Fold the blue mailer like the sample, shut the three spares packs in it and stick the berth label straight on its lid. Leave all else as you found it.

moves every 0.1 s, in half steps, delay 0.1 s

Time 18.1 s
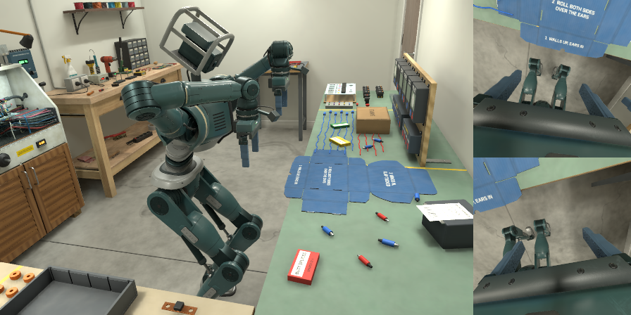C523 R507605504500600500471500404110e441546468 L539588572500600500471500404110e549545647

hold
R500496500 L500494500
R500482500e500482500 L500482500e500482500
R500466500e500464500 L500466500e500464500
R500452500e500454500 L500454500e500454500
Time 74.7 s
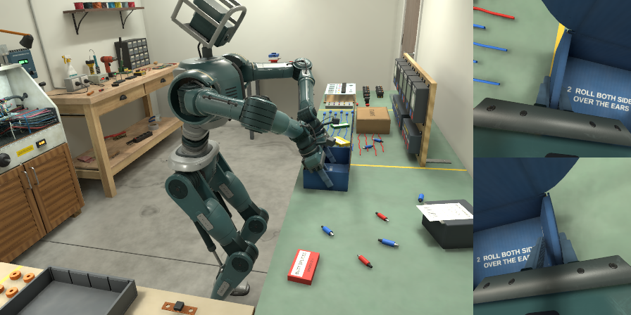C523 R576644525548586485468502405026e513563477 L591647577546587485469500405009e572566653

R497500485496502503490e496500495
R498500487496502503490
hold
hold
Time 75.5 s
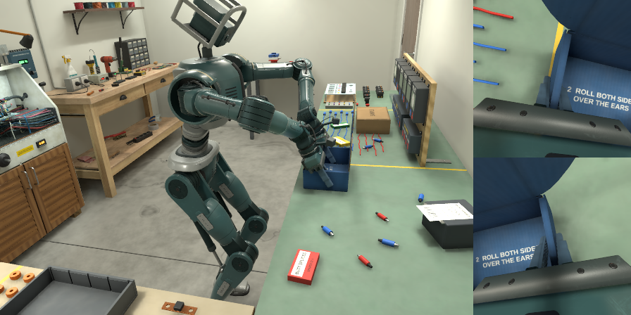C523 R575643523548586485468501405016e512563476 L591647577546587485469500405009e572566653

hold
hold
hold
R500502496497500501490
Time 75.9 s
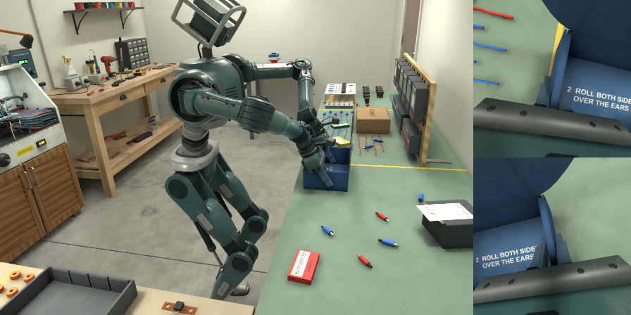C523 R575643523548586485467501406015e512563476 L591647577546587485469500405009e572566653

R501500494
hold
R501500498499500502495
hold
hold
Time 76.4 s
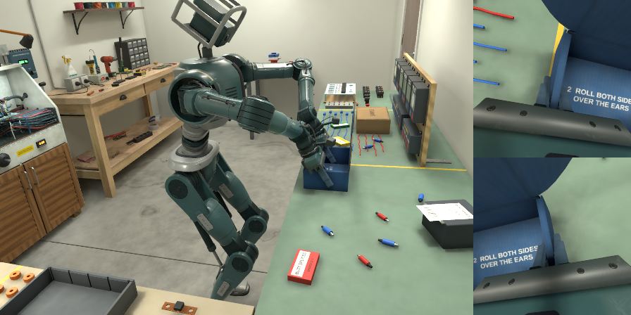C523 R575643522548586484468500405009e512563476 L591647577547587485469500405009e572566653

hold
R501506498500500500504
R500514500
R500522500
R500528500
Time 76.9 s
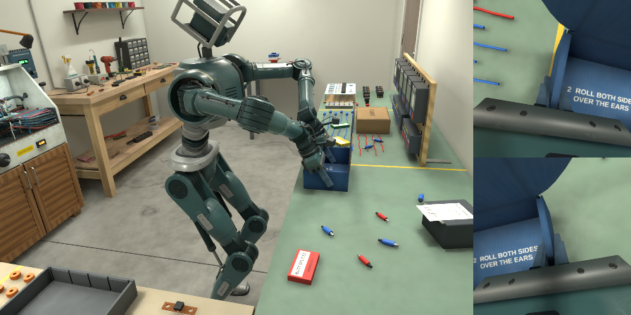C523 R575644522548586484468500405010e512563476 L591647577547587485469500405009e572566653

R500532500501502503504
R500536500
R500536500
R502536501
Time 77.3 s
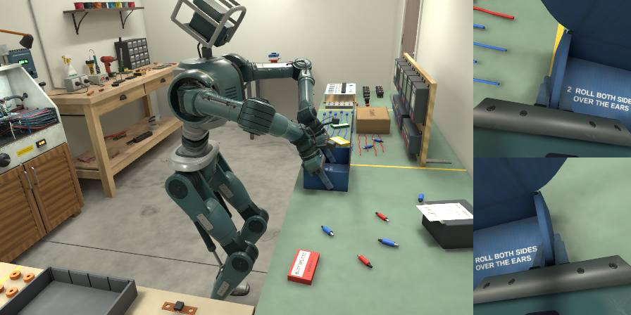C523 R575646522547587483467500405010e513565477 L591647577547587485469500405009e572566653

R502536501
hold
R502534501
hold
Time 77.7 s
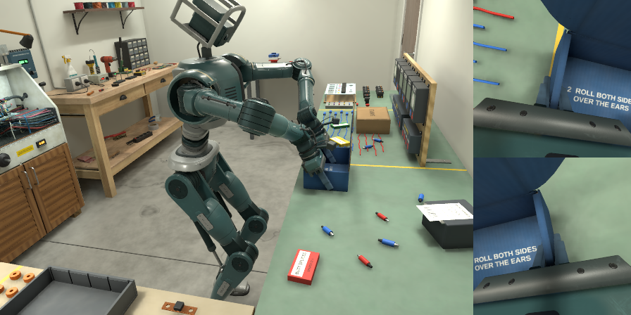C523 R575647523547587484467500406009e513565477 L591647577547587485469500405009e572566653

hold
R502512501499500497523e502502501 L502500501499500497523
R499488502e499486497 L499488502
R486454506500500500500 L488462505
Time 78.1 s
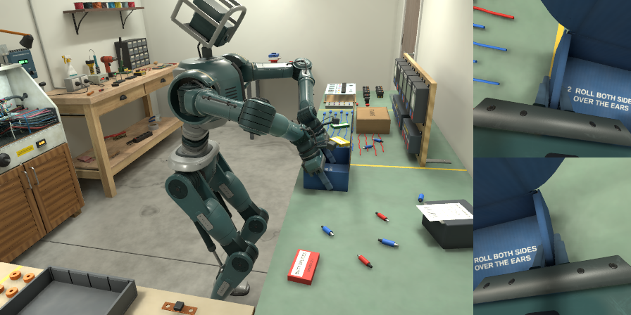C523 R575646523546587484467500405019e513564477 L591646578547587485470500405020e572565654

R467422508502500505540 L473438509500502500500
R446410495505496521540 L460420516504500513500
R435416473508490533538 L454418528509500530500
R437442436505478534500 L461428554514500539500
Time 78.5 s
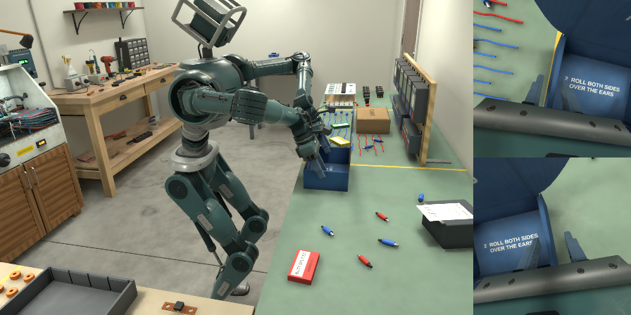C523 R565629521535593488470499404055e504553471 L584631582538592488469500405032e571555659

R441472404501466528500e395484450 L470442579515500541500
R445490384500462522500e390498456 L481458594513500540500
R447494380499462520500 L487468595510500537500
R447494380498462521500 L493476584508500531500
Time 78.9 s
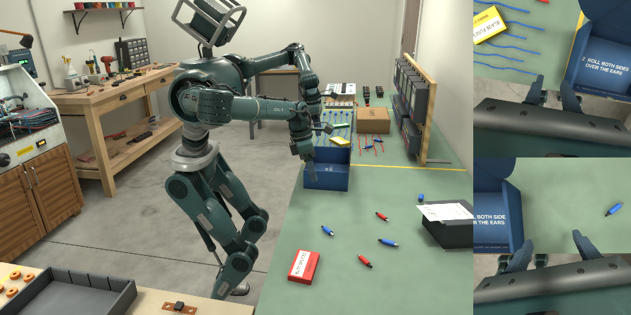C523 R553624499520598497496497400075e481552462 L579620600511599496469500405032e566550675

R446494378498464521500 L495482567508500524500
R448496378498464521500 L496492538504500513500
R448498378498460521500 L497498514502500505500
R458502377497452519500 L499500502
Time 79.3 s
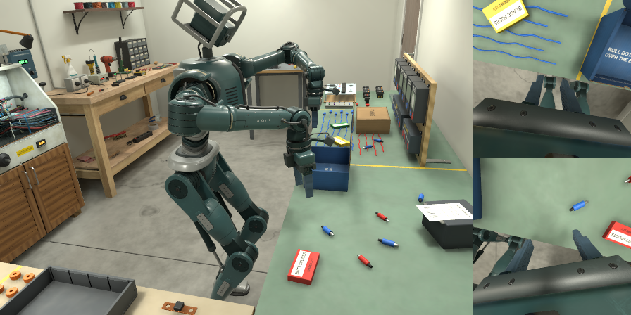C523 R541623474506600500524499403075e466557459 L578618609500600499469499405032e562550682

R469510373497446514500e482504500
R482522374498438508500e500500500
R493528375498430504500
R498532377499426502500
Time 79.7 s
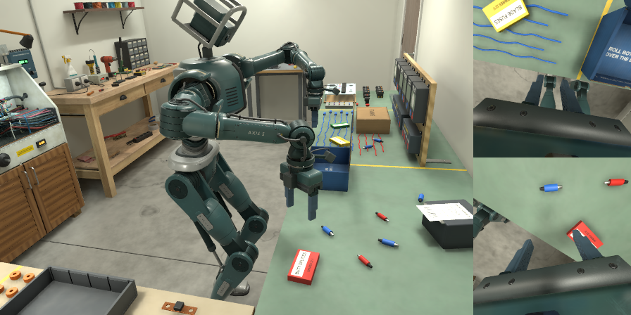C523 R536627448500600501563501423075e465558459 L578618609500600500469500405032e562550682

R501532381500428500500
R502530397498438499500
R501524420498450499500
R502512454498472499500
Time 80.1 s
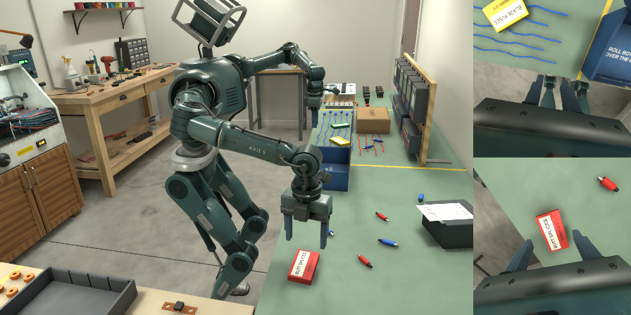C523 R536633426500600501591500458075e472559460 L578618609500600500469500405032e563550682

R504504484498490499500
hold
R502500501
hold
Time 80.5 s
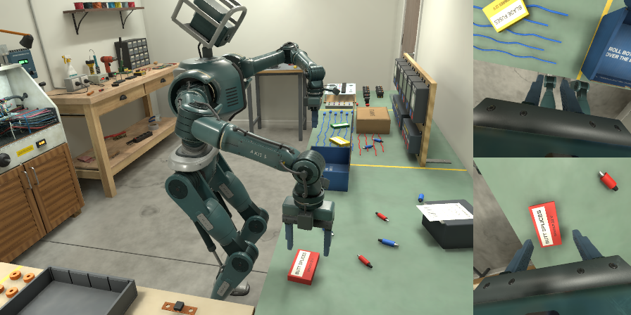C523 R536633424501600500592500462075e473560460 L578618609500600500469500405032e563550682

hold
hold
R497502501
hold
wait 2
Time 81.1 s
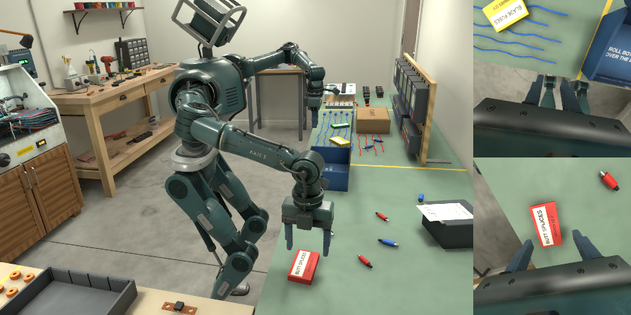C523 R536634424501600500592500462075e473560460 L578618609500600500469500405032e563550682

R495522509500502500500
R493544517500504500500e500504500
R494556515
R498552508
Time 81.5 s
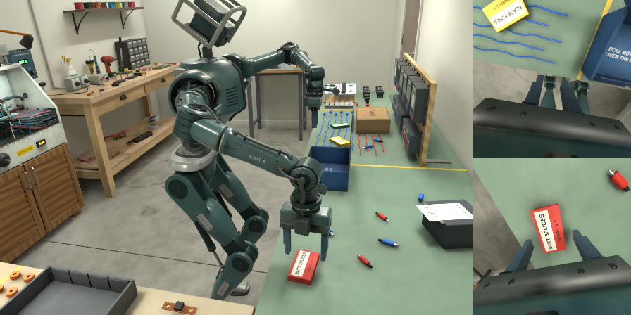C523 R535641426500600500592500460075e473561460 L578618609500600500469500405032e563550682

R498544504
R500532500
R502518501
hold
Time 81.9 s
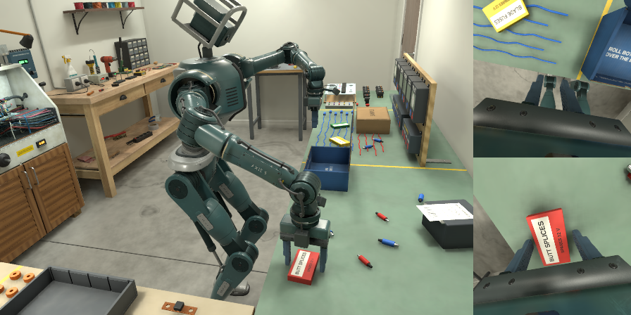C523 R535648426500600500592500460075e475563460 L578618609500600500469500405032e563550682

R500500500
R498500499500500500496
hold
R500500500
R500500500500500500496
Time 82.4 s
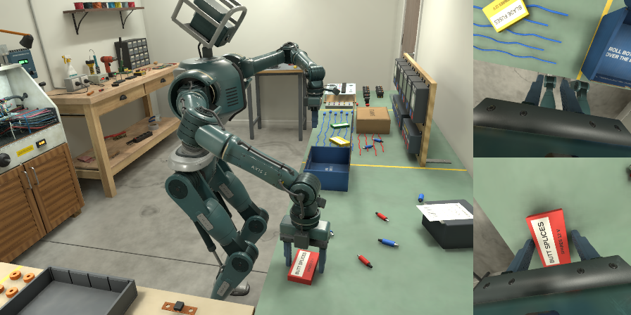C523 R535648426500600500592500460071e475563460 L578618609500600500469500405032e563550682

hold
R500500500500500500496
hold
R500500500500500500496
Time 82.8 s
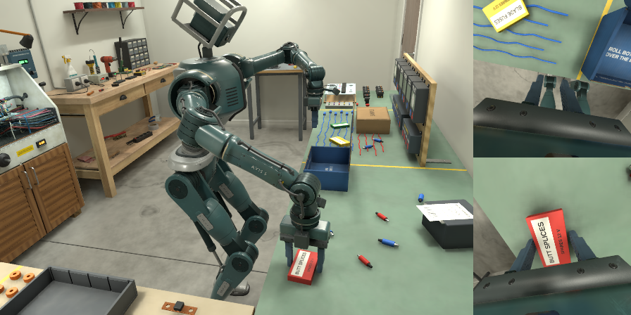C523 R535648426500600500592500460063e475563460 L578618609500600500469500405032e563550682

hold
R500500500500500500496
hold
R500500500500500500496
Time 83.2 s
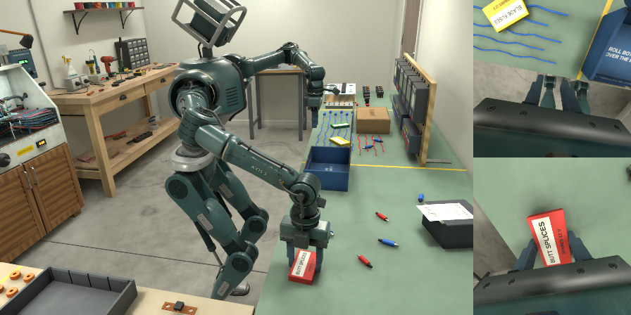C523 R535648426500600500592500460055e475563460 L578618609500600500469500405032e563550682

hold
R500500500500500500496
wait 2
R500460500
R501420503500502500500
R501394516500506500500
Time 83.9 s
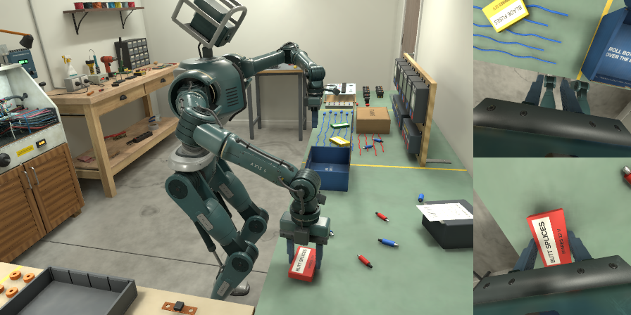C523 R535640427501600500591499459055e472561459 L578618609500600500469500405032e563550682

R500398534499514502500
R504424561499536502500e466482500
R505458586500560500500e475484501
R506482607500572500500e478496500
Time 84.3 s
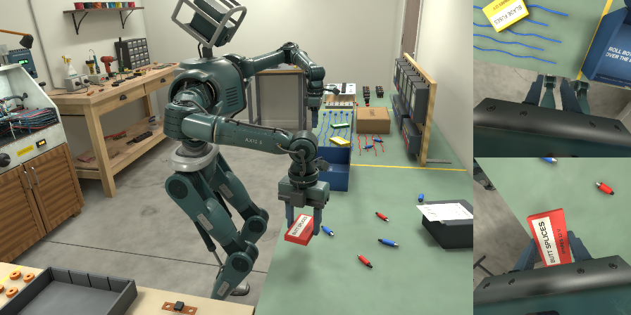C523 R535624439500600499578499438055e465557459 L578618609500600500469500405032e563550682

R507492616501574498500e487502500
R513498619501572498500e500498500
R521498621501566498500e524490501
R531500622503550499500e546480503
